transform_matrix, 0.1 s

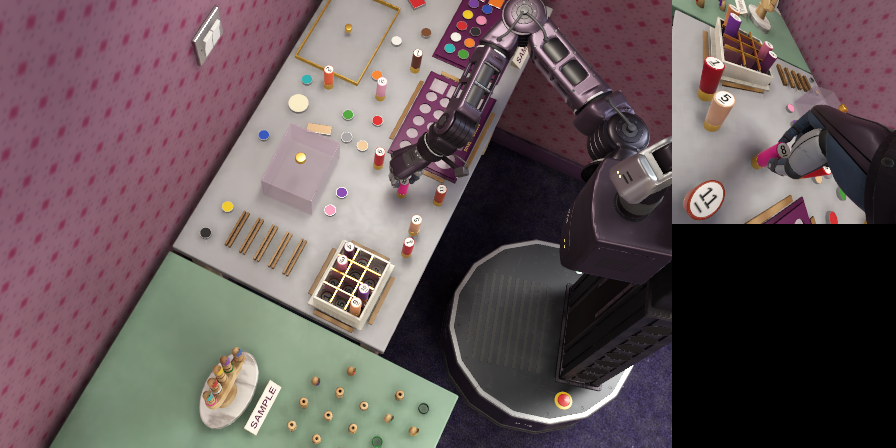R 459 -87 69, 0 0 -100, 87 50 0, 11, tips 13 22 105, 13 55 106, 5 36 63, -8 34 56, -17 33 50. Base. Camera 474 688 1801, 6 -35 -94, -98 -21 2
matrix: -0.499 0.867 0.000 0.459 0.867 0.499 0.002 -0.087 0.002 0.001 -1.000 0.069; gripper: 0.011; thumb: 0.013 0.022 0.105; index: 0.013 0.055 0.106; middle: 0.005 0.036 0.063; ring: -0.008 0.034 0.056; little: -0.017 0.033 0.050
base: 0.000 0.000 0.000

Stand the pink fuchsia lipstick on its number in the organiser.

matrix: -0.499 0.867 0.000 0.460 0.867 0.499 0.002 -0.086 0.002 0.001 -1.000 0.073; gripper: 0.000; thumb: 0.013 0.029 0.103; index: 0.013 0.048 0.104; middle: 0.005 0.036 0.062; ring: -0.008 0.033 0.055; little: -0.017 0.033 0.049
